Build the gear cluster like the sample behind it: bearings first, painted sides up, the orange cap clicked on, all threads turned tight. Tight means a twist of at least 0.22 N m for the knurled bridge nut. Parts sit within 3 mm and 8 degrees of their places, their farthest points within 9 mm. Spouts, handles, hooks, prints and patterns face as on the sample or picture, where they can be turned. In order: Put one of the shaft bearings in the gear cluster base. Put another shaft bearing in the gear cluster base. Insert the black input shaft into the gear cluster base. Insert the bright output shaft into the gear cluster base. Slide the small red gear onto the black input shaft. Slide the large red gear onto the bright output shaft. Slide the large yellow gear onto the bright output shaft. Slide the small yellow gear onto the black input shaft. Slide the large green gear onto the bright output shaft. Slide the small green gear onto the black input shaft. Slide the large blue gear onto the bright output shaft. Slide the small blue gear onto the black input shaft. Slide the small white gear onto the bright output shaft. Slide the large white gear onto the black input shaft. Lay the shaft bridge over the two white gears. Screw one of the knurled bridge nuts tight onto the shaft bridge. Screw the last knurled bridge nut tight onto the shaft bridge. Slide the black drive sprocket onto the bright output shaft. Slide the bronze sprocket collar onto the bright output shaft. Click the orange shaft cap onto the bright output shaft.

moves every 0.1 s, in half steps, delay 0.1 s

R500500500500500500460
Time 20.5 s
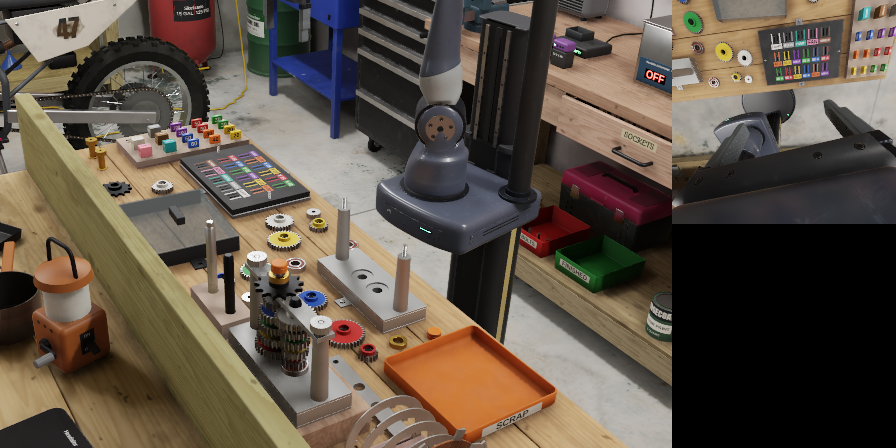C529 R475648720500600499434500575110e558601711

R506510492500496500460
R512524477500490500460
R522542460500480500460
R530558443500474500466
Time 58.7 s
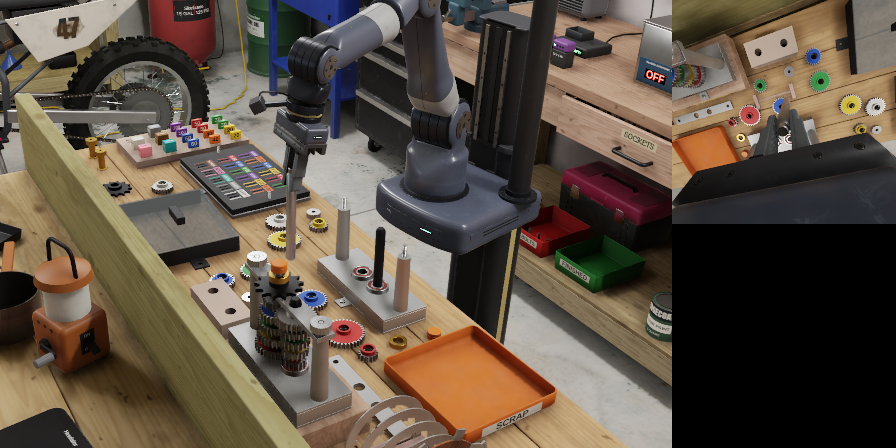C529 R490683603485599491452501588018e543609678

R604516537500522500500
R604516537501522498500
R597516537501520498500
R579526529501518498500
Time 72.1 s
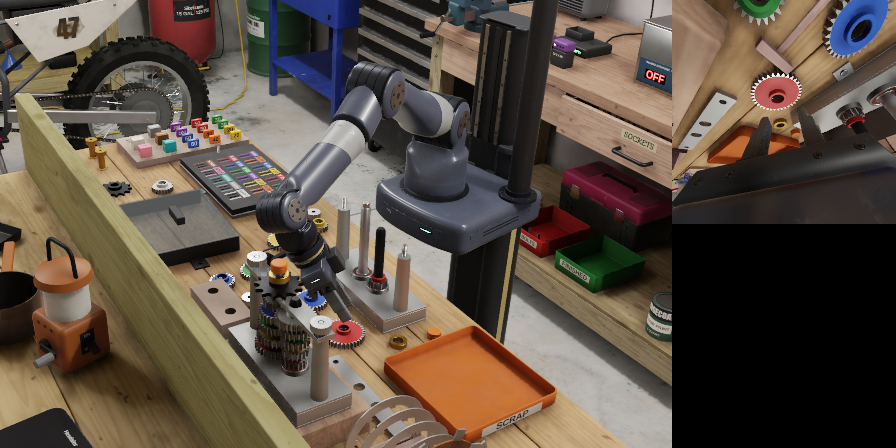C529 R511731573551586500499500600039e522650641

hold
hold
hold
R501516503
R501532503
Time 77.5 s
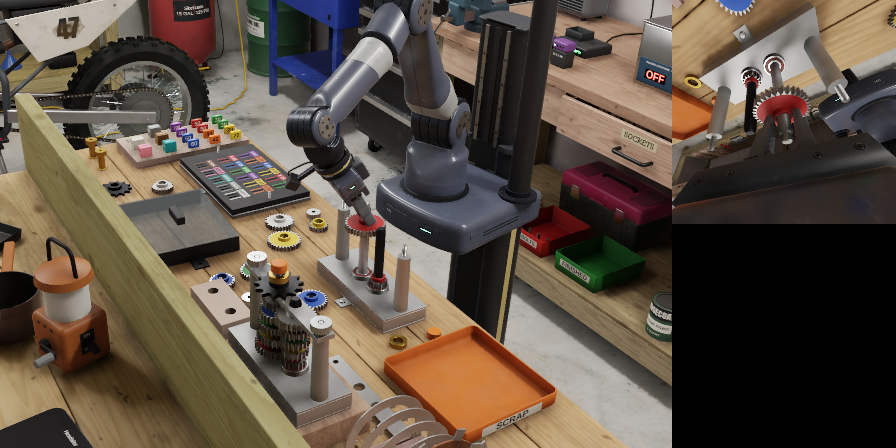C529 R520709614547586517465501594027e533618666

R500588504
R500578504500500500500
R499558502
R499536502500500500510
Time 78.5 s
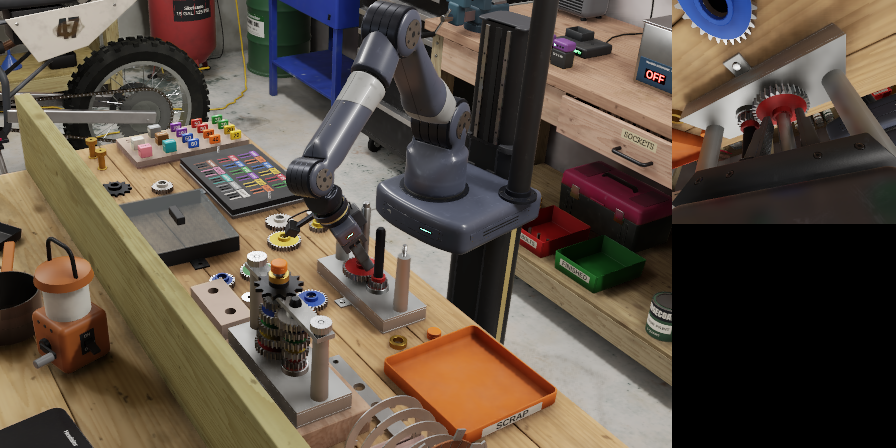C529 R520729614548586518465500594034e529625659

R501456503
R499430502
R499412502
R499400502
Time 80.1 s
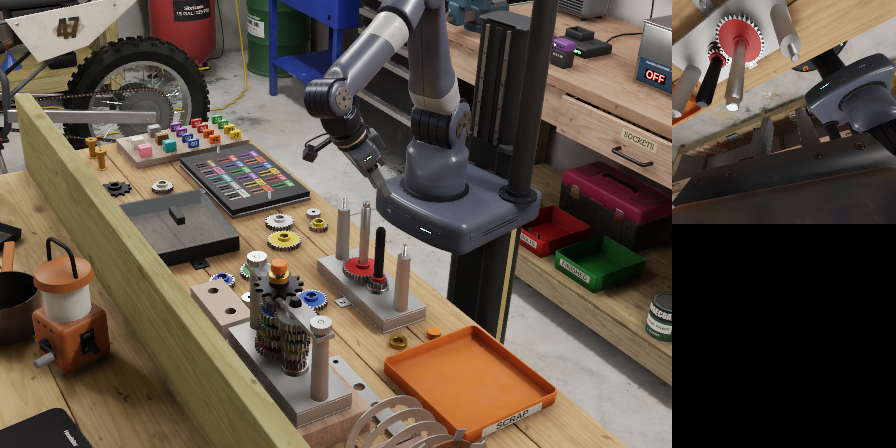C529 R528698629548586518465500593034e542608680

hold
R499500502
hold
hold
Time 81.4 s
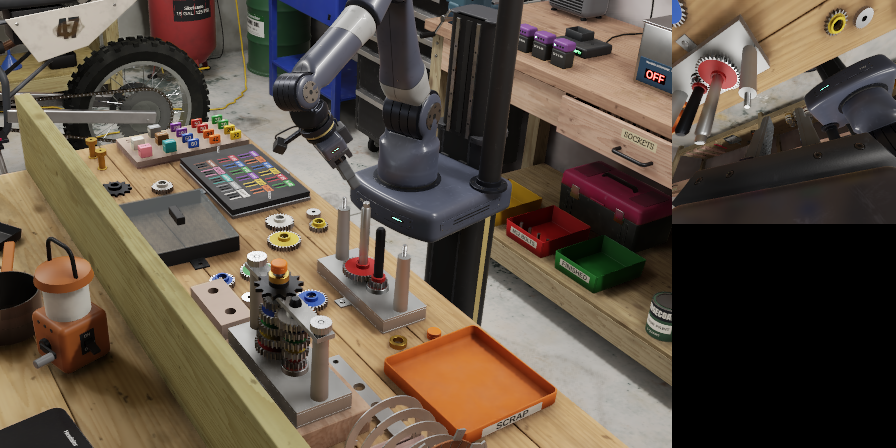C529 R513699642548586518465501594034e527608693

hold
hold
hold
hold
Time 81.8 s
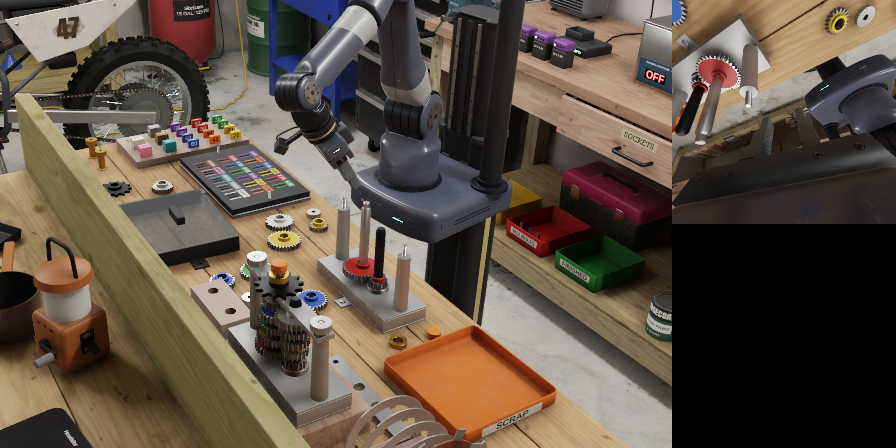C529 R513699641548586518465500593034e528608692

hold
R485514509500500500505
R467532516500502500500
R446550524500504500500
R433562532500504500500
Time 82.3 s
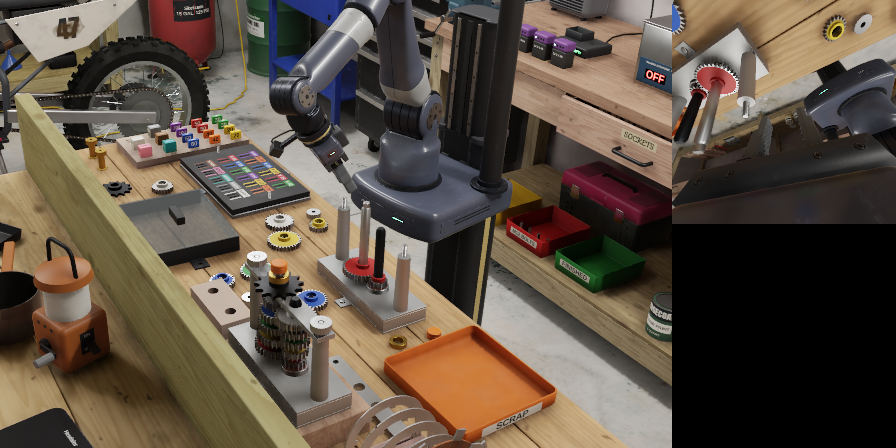C529 R509703643548586517466500594039e523610690

R426570533500504500500
R424570532499504502500
R425570535499504502500
R428568534499504502500
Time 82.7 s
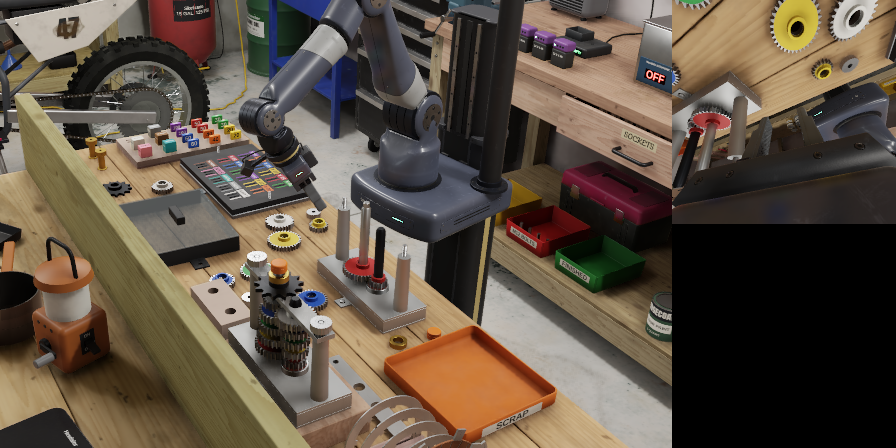C529 R492718650548586516469500595039e510617687

R437560529499504502500
R453544521
R475526513500502500500
R488512508
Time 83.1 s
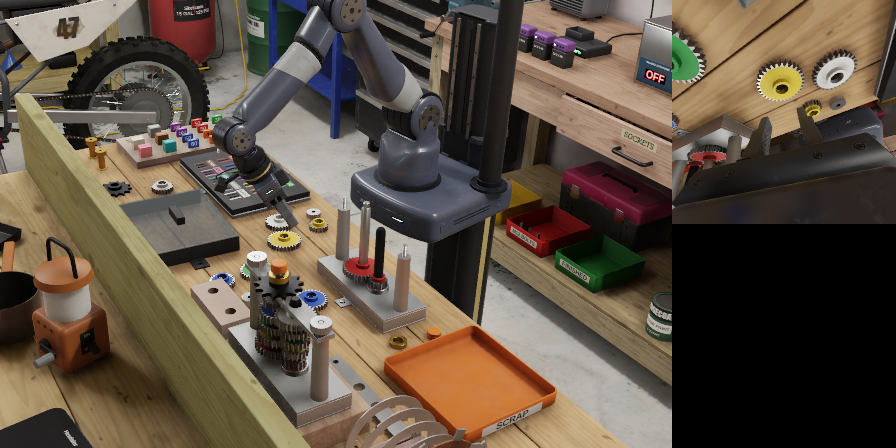C529 R480730655549586514471501596039e501623686

R497502503
hold
hold
hold
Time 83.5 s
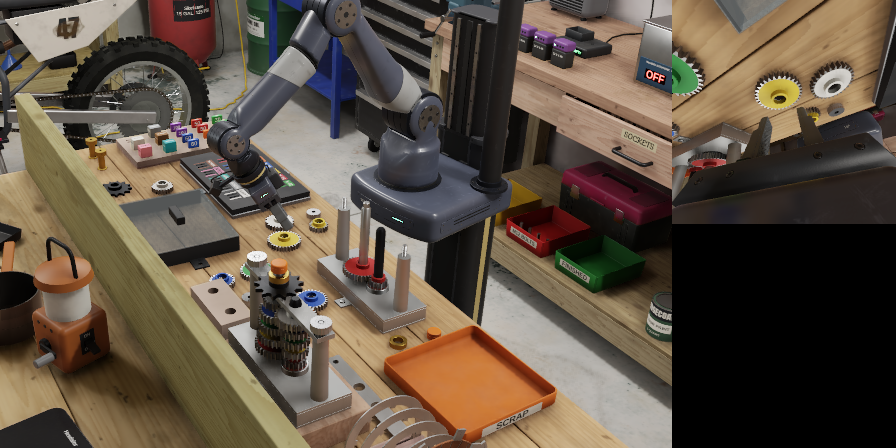C529 R479731655549586514471501596039e500624685

hold
hold
R502500501
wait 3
R502514501
R502532501
R501536503
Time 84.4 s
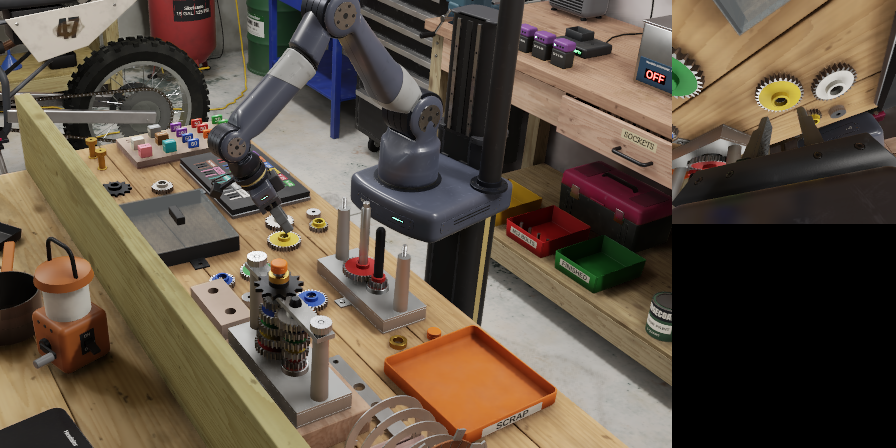C529 R479735655549586514471501596039e499625684

R501532503
R501518503
R501506503499500502500
hold
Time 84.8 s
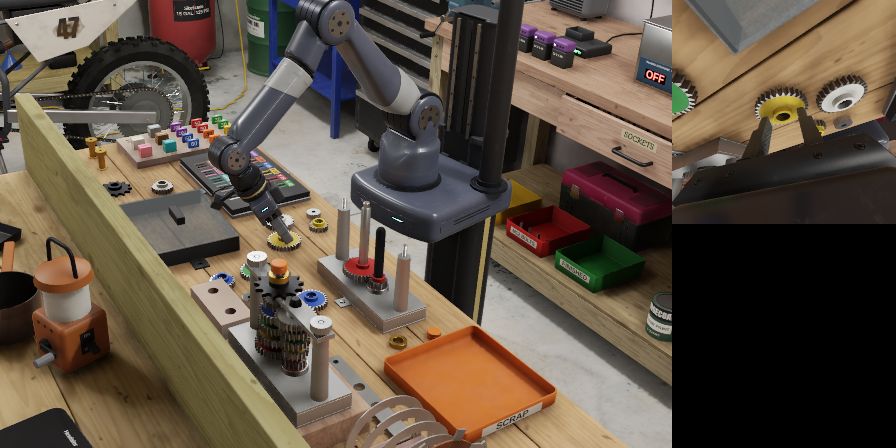C529 R479739655548586514471501596039e497627683

R500498500500500500461
R500498500
hold
hold
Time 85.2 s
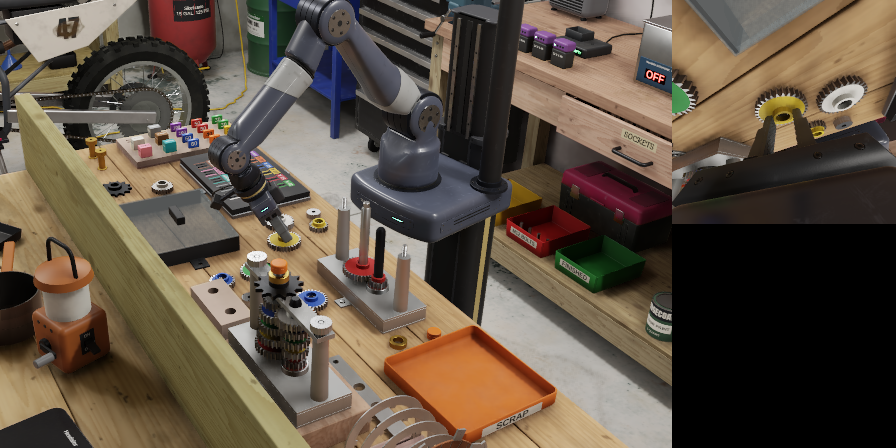C529 R479739655548586514471501596027e497627683

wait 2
R501476503
R501450503
R502422501
R503402499
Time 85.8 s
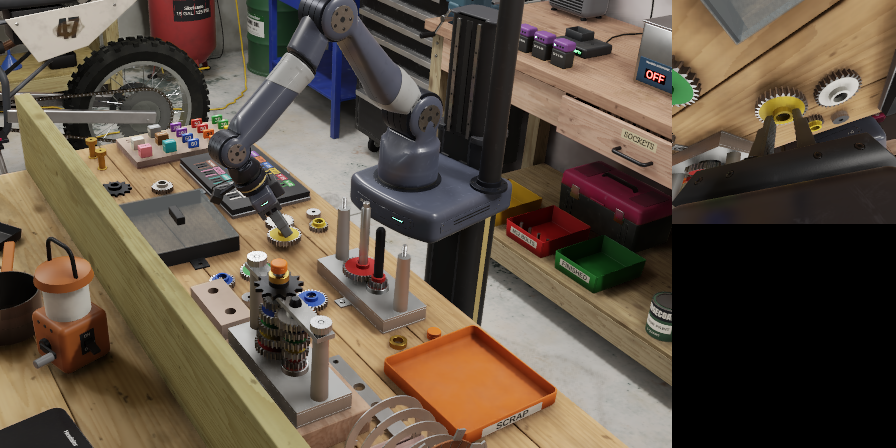C529 R479732655548586514471501596027e501623686

R509392491
R518396484
R530404472500498500500
R542410460
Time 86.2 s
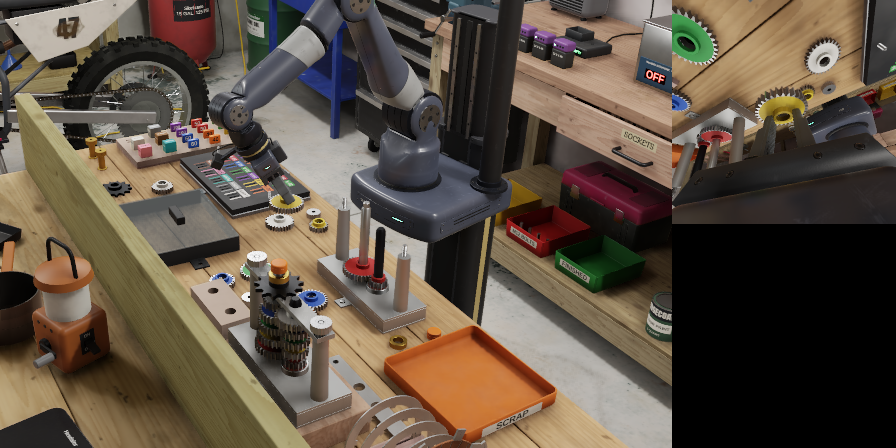C529 R483708652548587514471501596027e511615691

R554426447500498500500
R562442440
R566454435501498498500
R568462432
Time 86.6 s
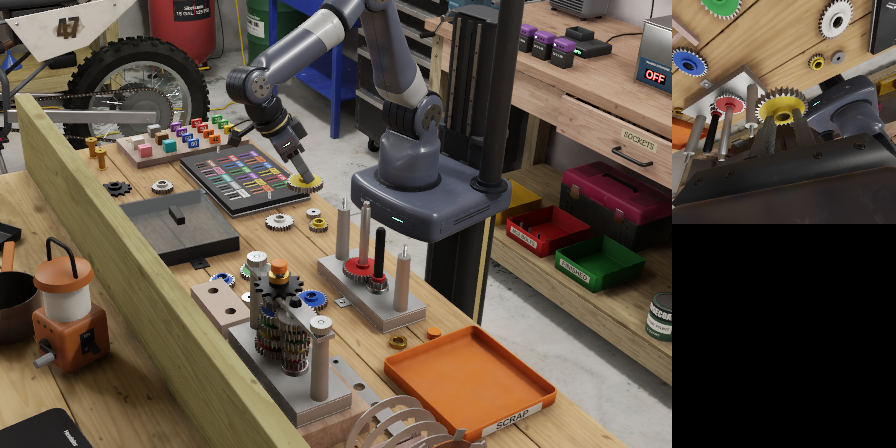C529 R496694639548587516469500595027e519612689

R571466429498496499500
R570468431498496499500
R573466430
R569472432501498498500
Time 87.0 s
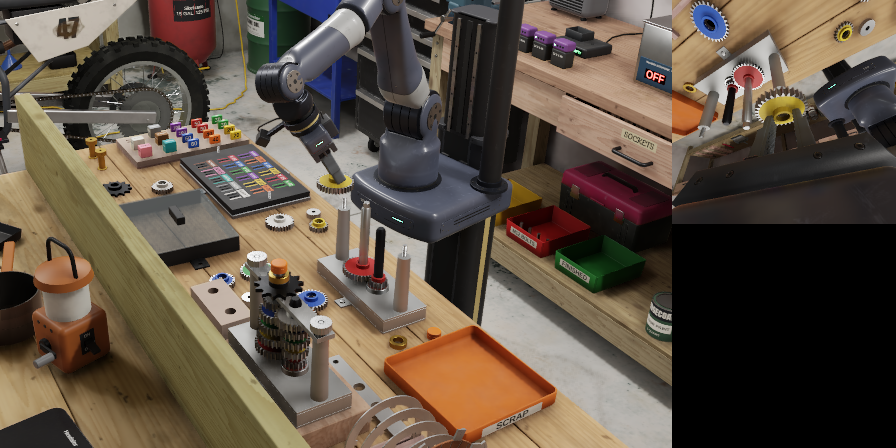C529 R510688625547586517467500594027e525613683

R555488446
R539506462498498499500
R519510482
R505508498
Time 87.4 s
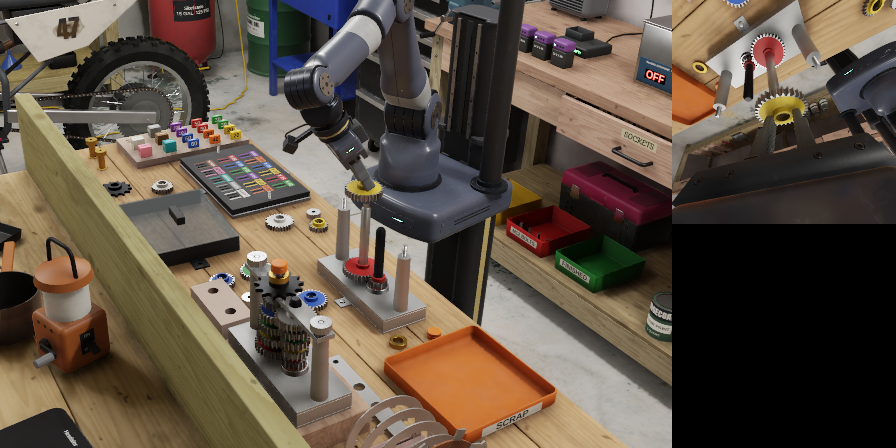C529 R521687614548586517465500594027e527615678

hold
hold
hold
hold
hold
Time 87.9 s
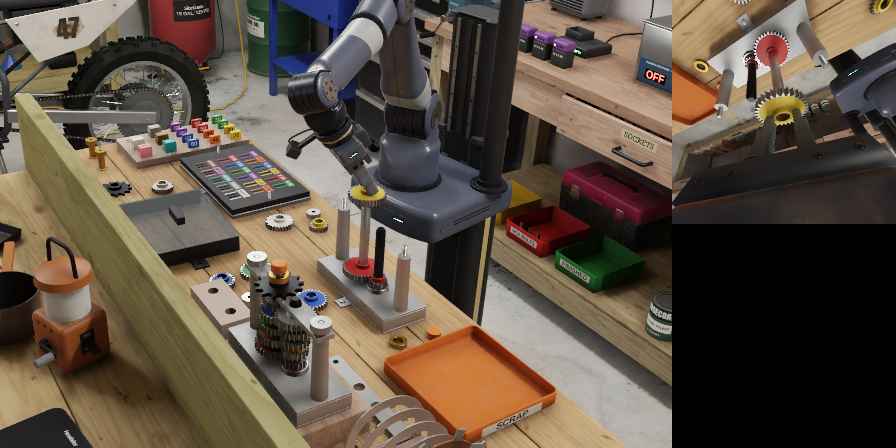C529 R521688614548586517465501594027e527615678

R498498504
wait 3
R498510504
R498528504
R498542504
R499552502
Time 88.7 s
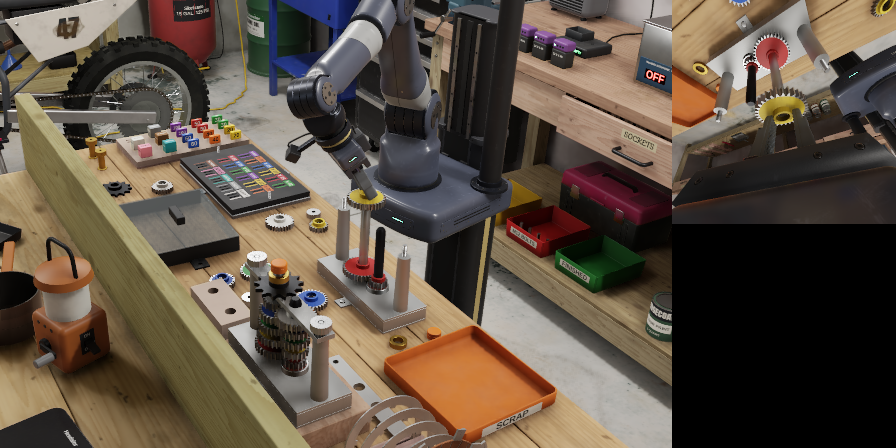C529 R521693614548586517465501594027e527616676

R501572503
R499588502
R499596502
R498592504
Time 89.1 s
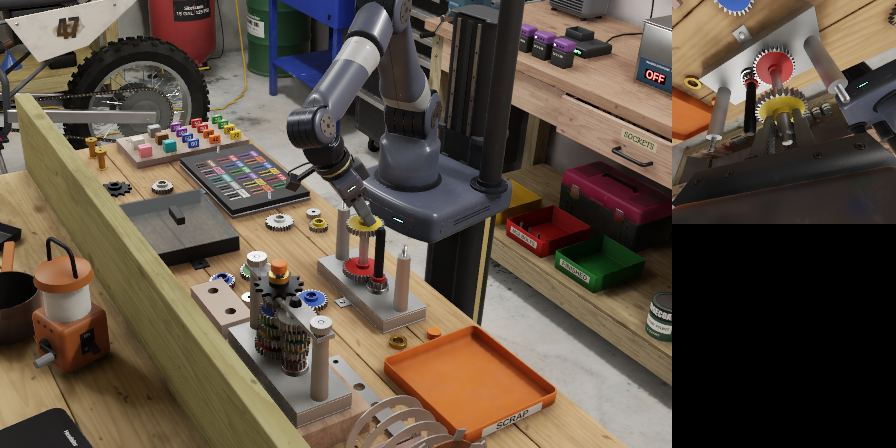C529 R520710614548586517465500594027e524621670

R498568504
R499542502500500500510
R501518503500500500508
hold
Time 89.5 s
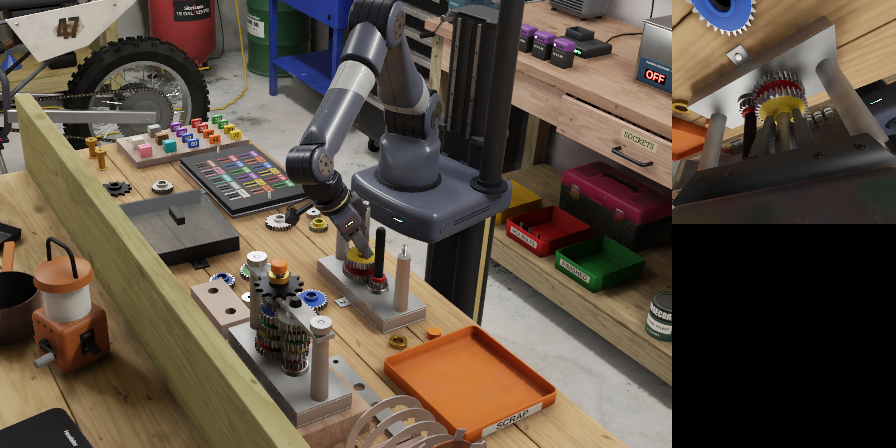C529 R520724614548586517466500594031e522625666

hold
hold
hold
R498474504
R493450501
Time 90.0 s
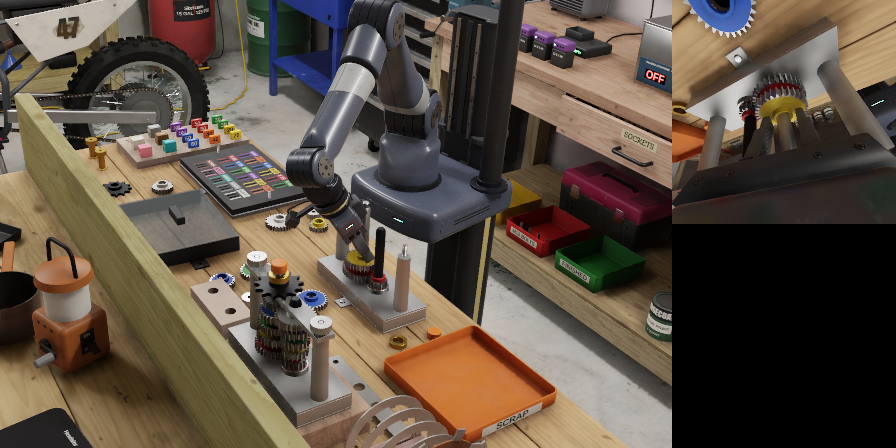C529 R520722614548586517466500594035e522624667

R470430493
R448420490
R434418501500496500500
R433426523500492500505
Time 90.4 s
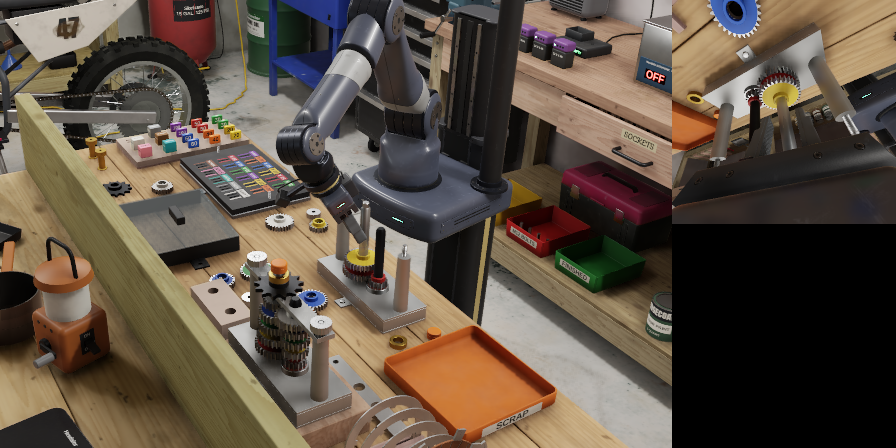C529 R512708612548586517465501594035e520622671

R442446557500488500500
R455466587500486500500
R473488606500482500500
R485504612500482500500
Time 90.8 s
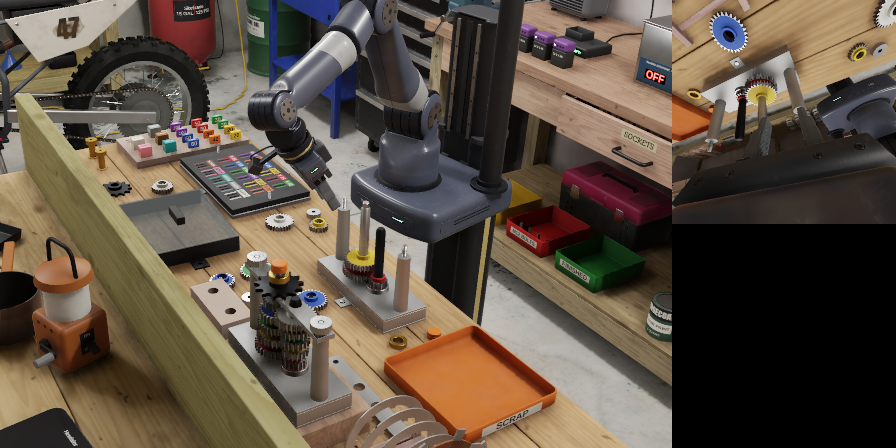C529 R501698626546586521457501590040e519616680

R492510610502482501500
R494514611502482501500
R494520607500482500500
R492528606500482500500
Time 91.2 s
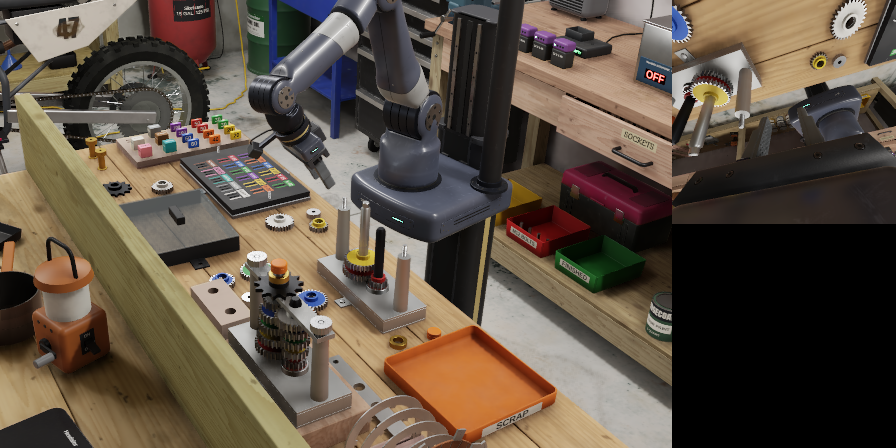C529 R499701649542586527445501584040e522610692

R494544598502484501500
R495564585502486501500
R497584566500490500500
R498592545500494500500
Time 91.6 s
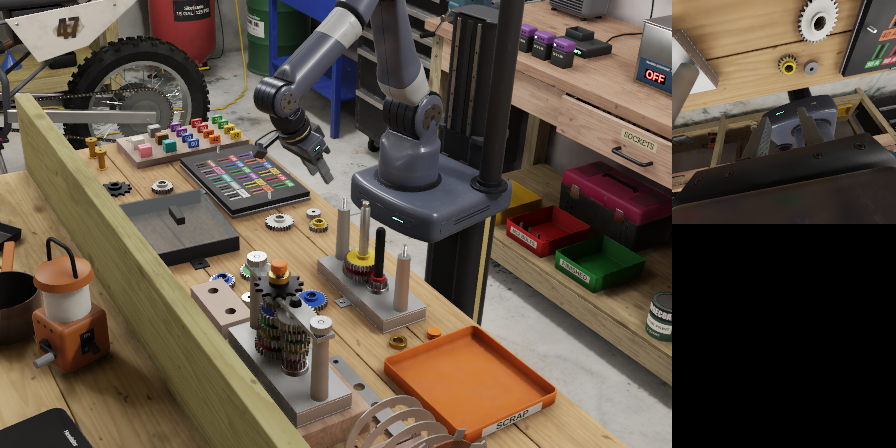C529 R498713669539586531436501577040e520609696

R498586523
R500572509499498502500
R501542503499498502500
R501518503
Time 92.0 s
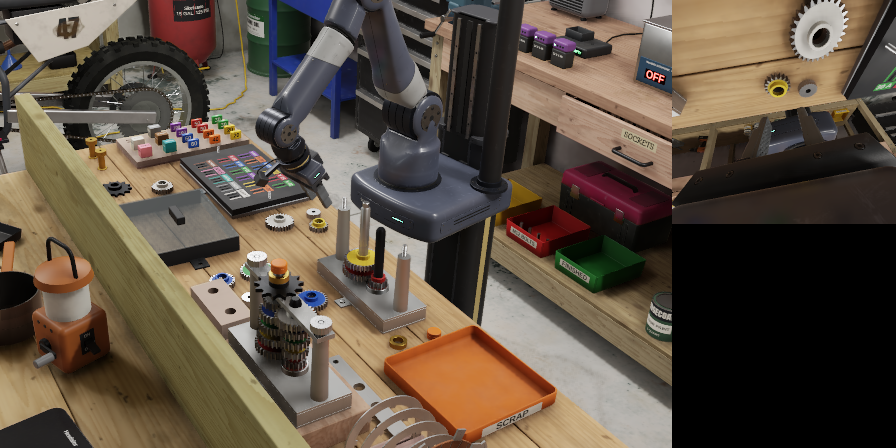C529 R497730673538586532435501576040e514614690

R499506502
hold
hold
hold
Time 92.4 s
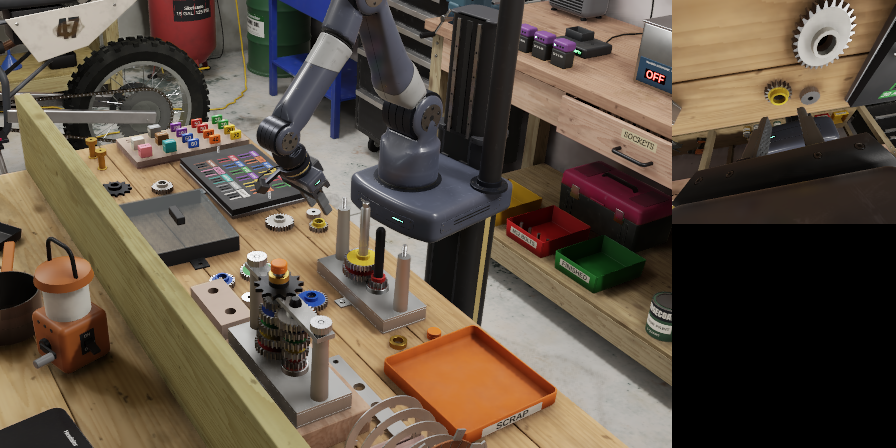C529 R497731673538587532434501575040e513614690

hold
R500498500
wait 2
R502516501
R503534499
R502538501
R499532502
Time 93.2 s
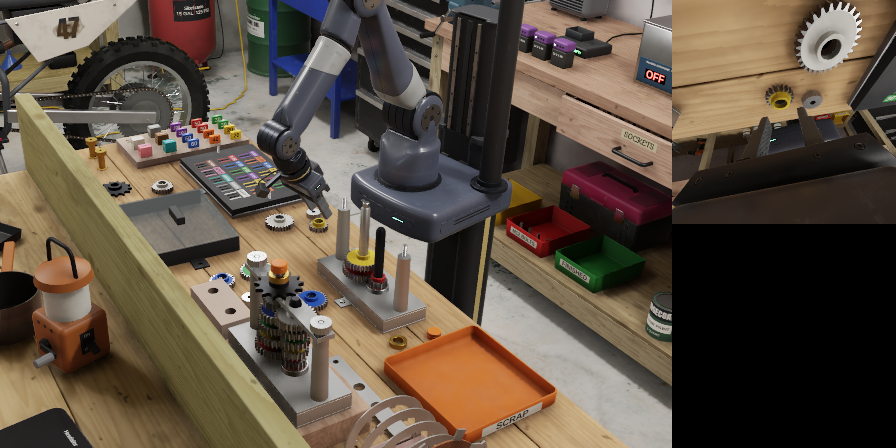C529 R498736673538587533434500575040e510617687

R499518502
hold
hold
R502498501500500500461
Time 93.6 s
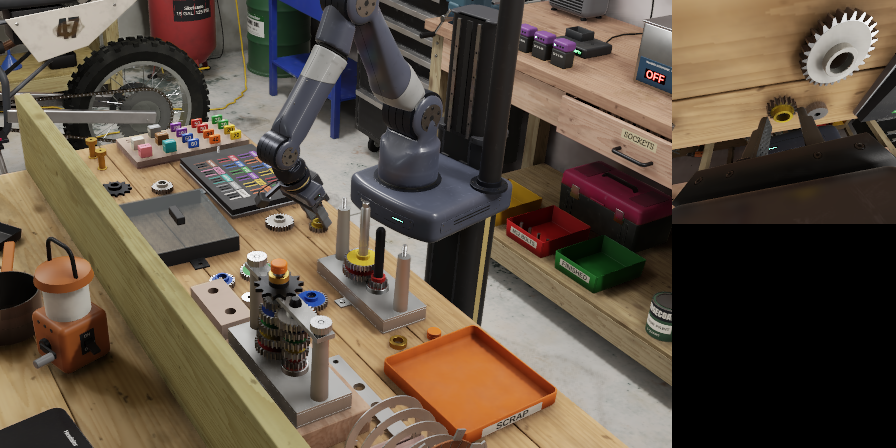C529 R497739673538587532434500575040e509618686

hold
hold
hold
hold
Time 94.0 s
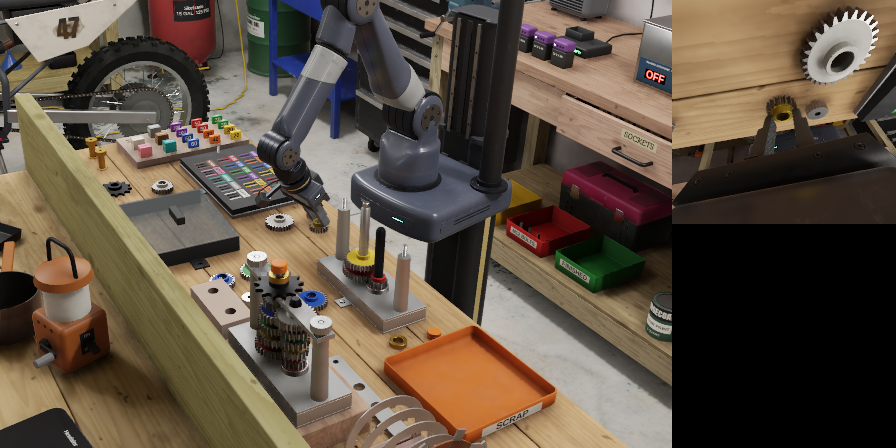C529 R497739673538587533434500576026e509618686

hold
R499476502
R499450502
R502422501
R503402499
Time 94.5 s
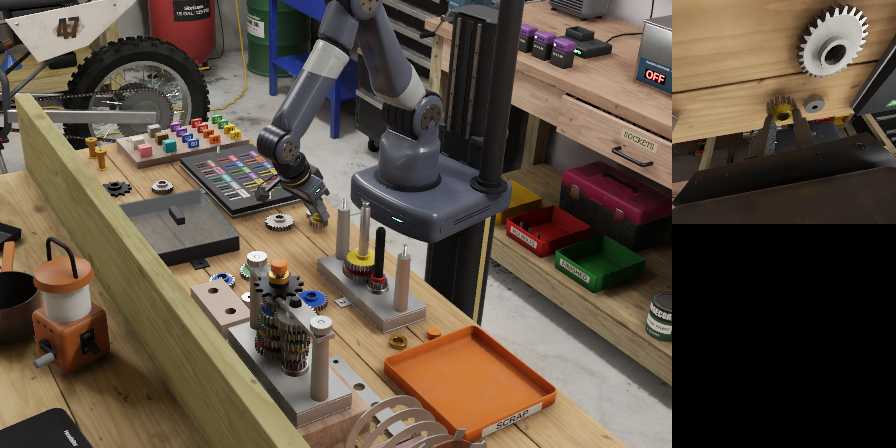C529 R497732673538587532434500575026e514613691

R505392489500502500500
R511394476
R518404460501504498500
R525416443
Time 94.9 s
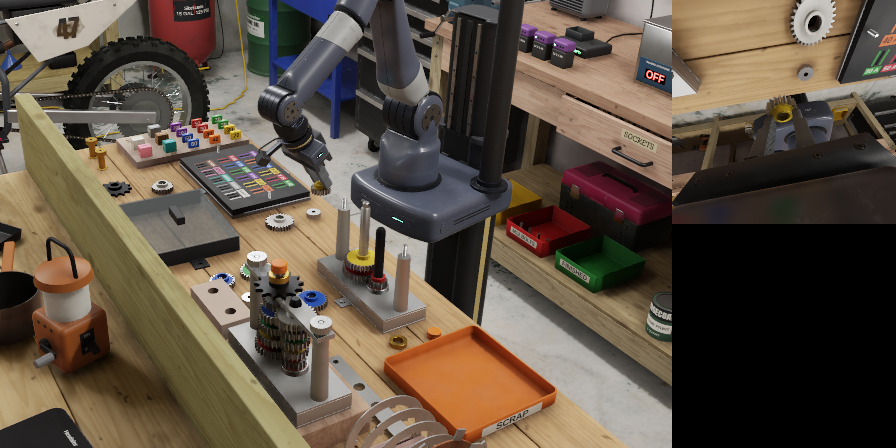C529 R500707668538587532436500577026e525607698

R531428426501504498500
R537444418500506500500
R537456411500508500500
R538464410501508498500
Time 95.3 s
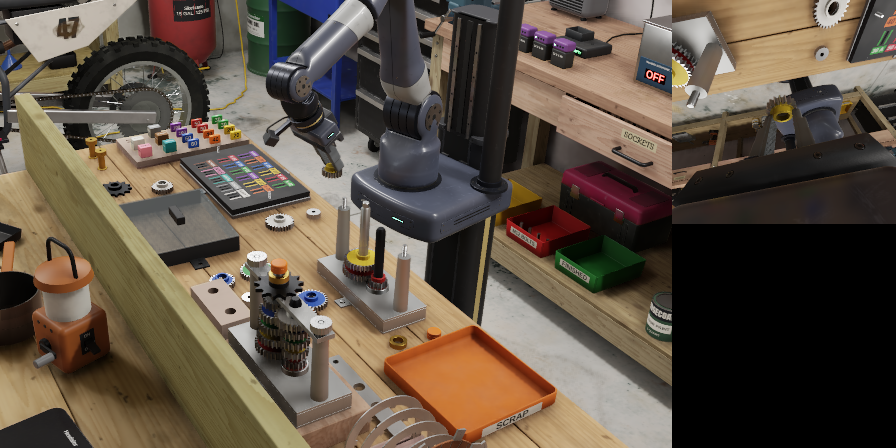C529 R506695653539587531438500578026e528607695

R540468406499508497500
R542468405498508499500
R542468405498508499500
R540468406500508500500
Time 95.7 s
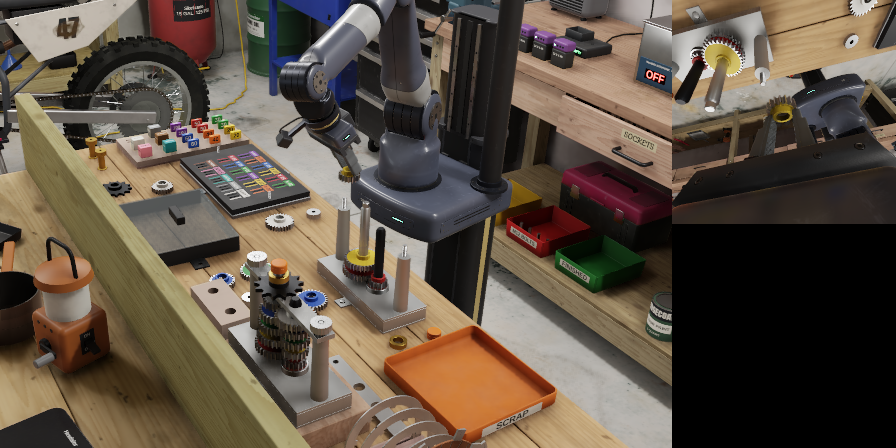C529 R516687630542586529443500582026e529611685

R540470404500508500500
R541476409498506499500
R538504414498506499500
R532534422498506499500
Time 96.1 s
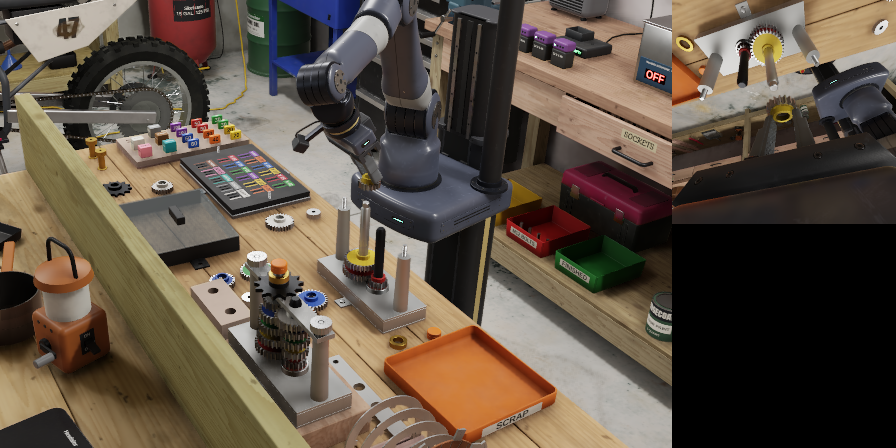C529 R524682612542586527446500584026e529618672

R521556452
R507560484500502500500
R501542498
R499520502
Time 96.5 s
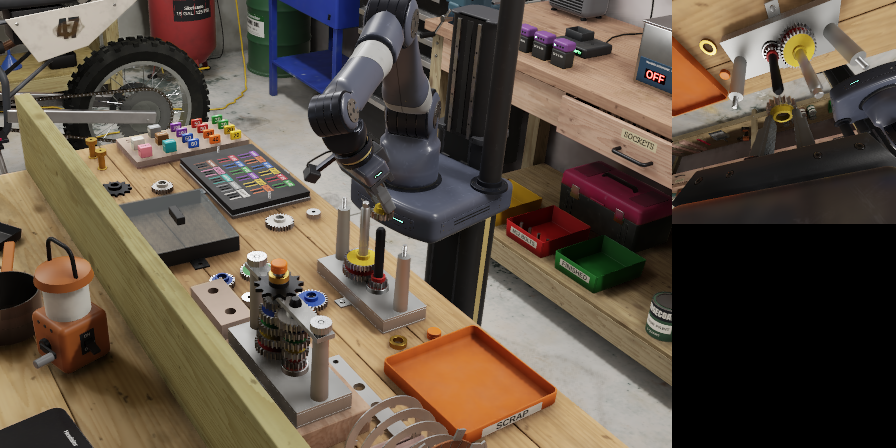C529 R528694602544586526448500586026e528624665

hold
hold
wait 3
R499498506
hold
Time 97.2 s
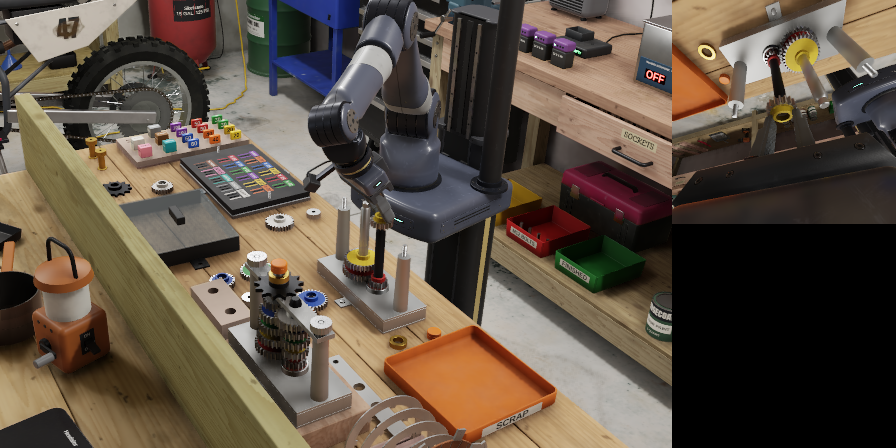C529 R528695602543586526448500586026e528624665

hold
hold
R498510504
R498522504
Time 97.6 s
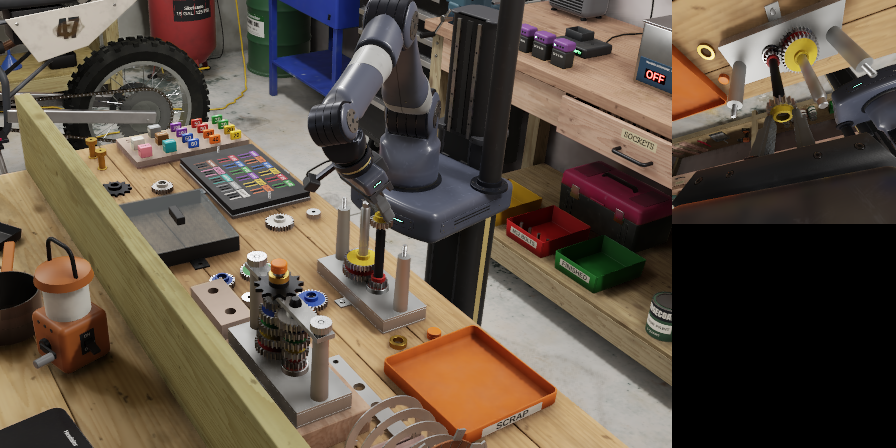C529 R527696603543586526448500586026e528624665

R499532502
R499540502
R500556504498500499500
R500572504
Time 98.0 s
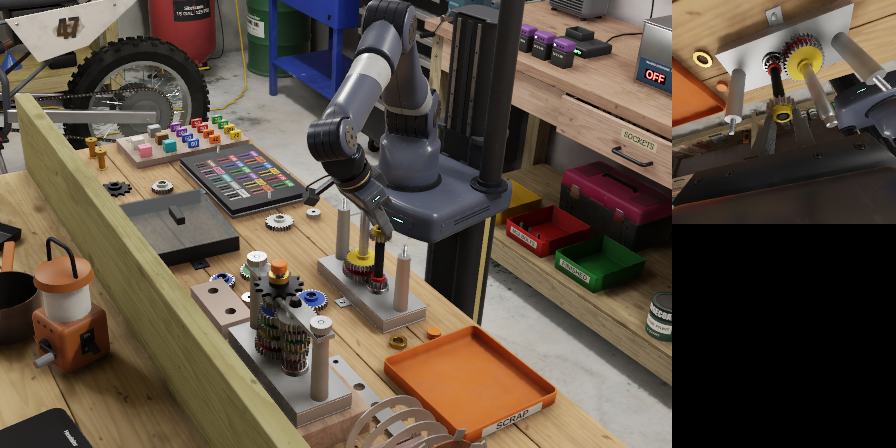C529 R527708603544586526449501586026e528626663

R501578503
R499572502
R499556502
R498534504500500500510
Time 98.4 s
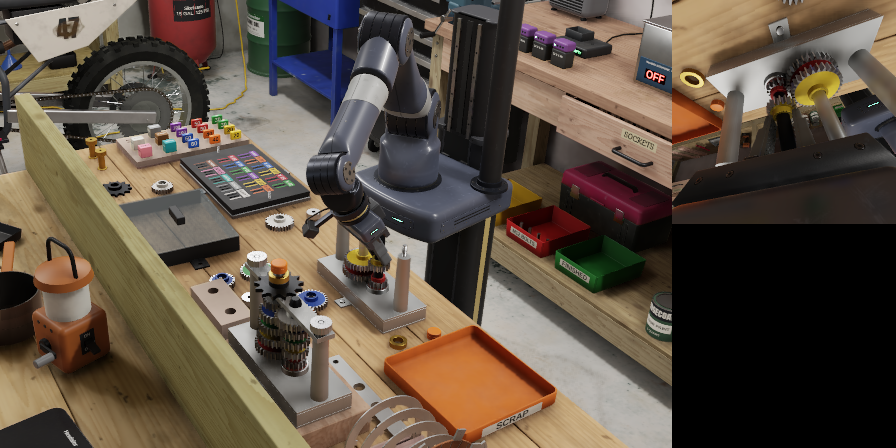C529 R527722603544586526449500586027e526631658

R500514504500500500508
hold
hold
hold
hold
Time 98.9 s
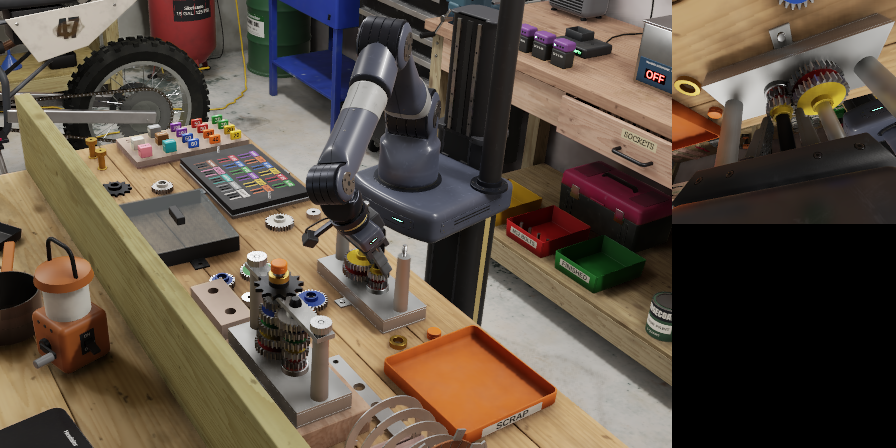C529 R527724603544586526449500586034e526632657

R497476501
R493456497
R465448485
R435452473
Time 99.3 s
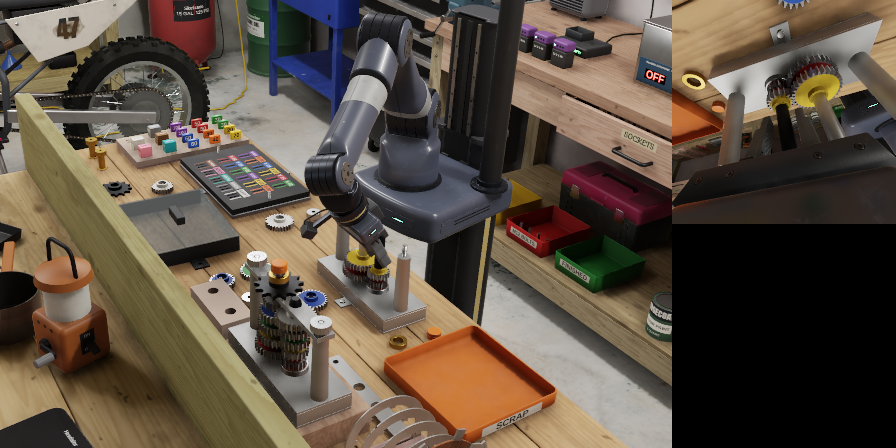C529 R524716601544586526449500586034e525631658

R414470477
R403486492500500500505
R405506517
R407522537500498500500
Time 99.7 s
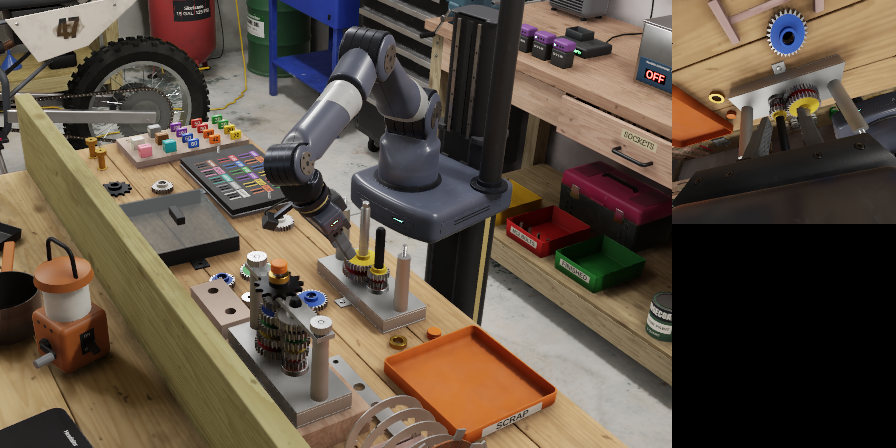C529 R504713599544586526449500586039e515639656

R418532551
R421536559499498502500
R424538563499498502500
R422540562
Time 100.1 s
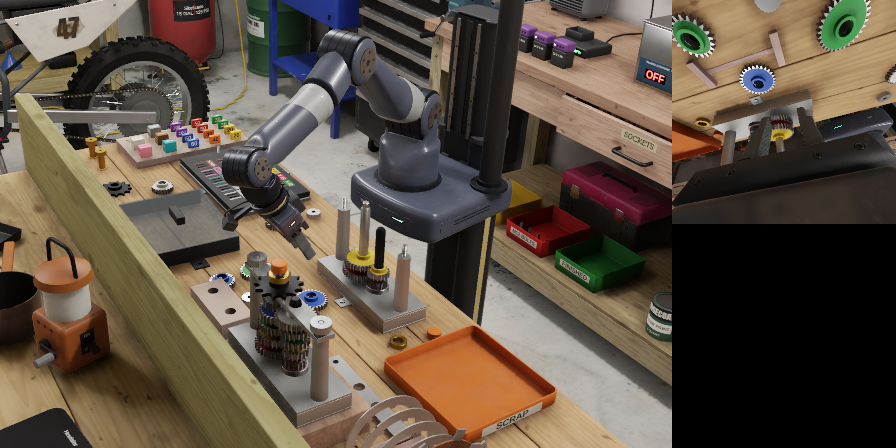C529 R486721610543586526447501585039e506640660

R425538561500496500500
R427538560
R438530551
R455522537
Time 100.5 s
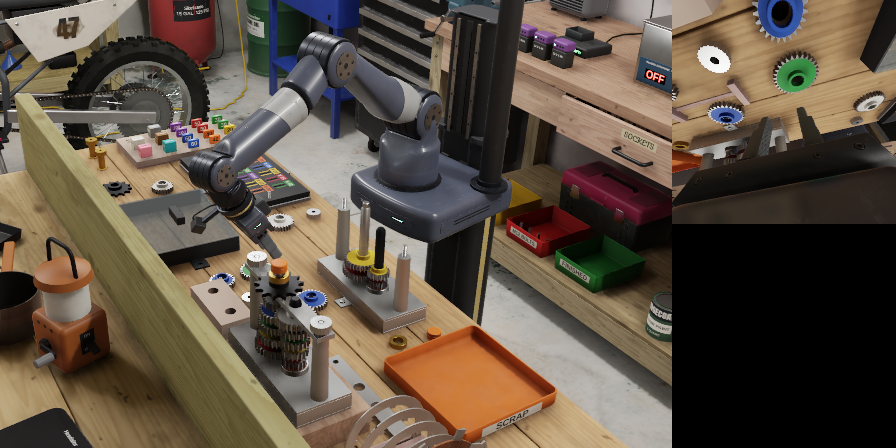C529 R471729622543586527446501584039e497644664

R472512523499498502500
R489506510
hold
hold
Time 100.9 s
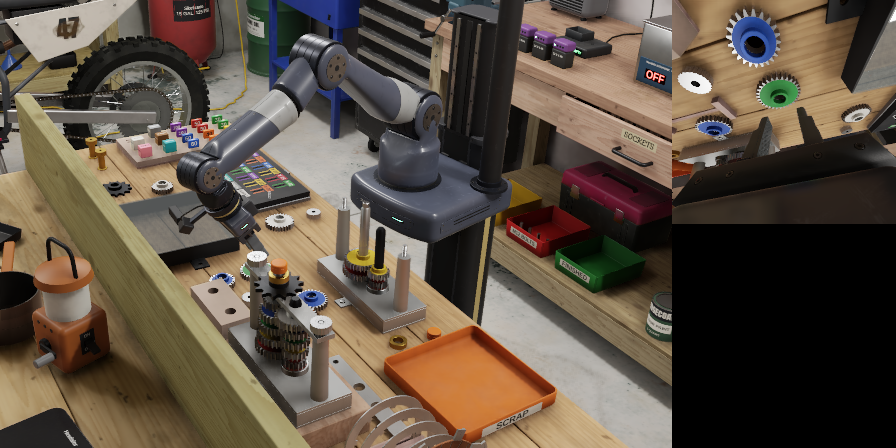C529 R467731625542587527445501584039e495645665

R501498503
hold
R499500502
R500516500
R502530501
R501536503
